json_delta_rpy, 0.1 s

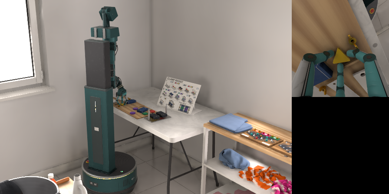R 290 29 23, -1 0 -100, -1 100 0, 40, tips 0 -28 152, 25 14 152, -24 14 152. Base. Camera -2678 -1930 1288, 82 47 -32, 49 -87 0

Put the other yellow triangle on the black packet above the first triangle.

{"arm": {"grip": 0.24, "thumb": {"thumb_x": 0.0, "thumb_y": 3.0, "thumb_z": 0.0}, "index": {"index_x": -3.0, "index_y": -2.0, "index_z": 0.0}, "middle": {"middle_x": 3.4, "middle_y": -2.1, "middle_z": -0.1}}}
